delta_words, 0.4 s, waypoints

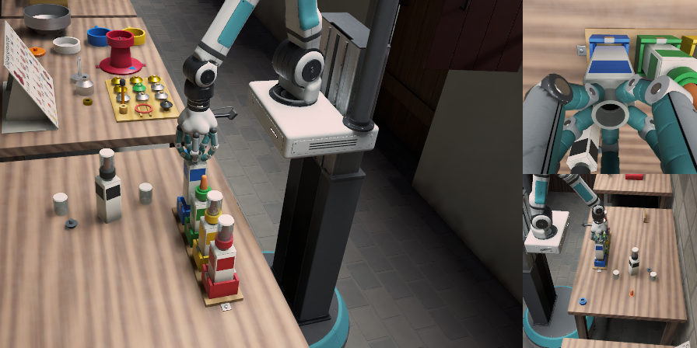R -86 860 1321, 0 100 0, -56 0 -83, 26, tips 0 -22 146, 21 -7 146, 13 17 146, -12 17 147, -20 -6 146. Base. Camera 1093, 6 56 82, 99 -11 0

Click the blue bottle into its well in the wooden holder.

R left 2 down 40 close 15t500522487i470507480m480474478r518473478l530512479 B500500500
